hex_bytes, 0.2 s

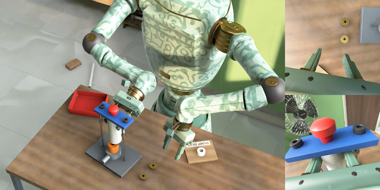R -98 1205 1069, -58 31 -75, -79 1 61, 48. L 121 1295 1011, -23 95 -19, -64 0 77, 55. Base. Camera 1394, 1 70 71, 100 -1 0

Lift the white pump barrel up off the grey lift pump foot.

7E48027A0800800800A348008008008008008007F9800800800
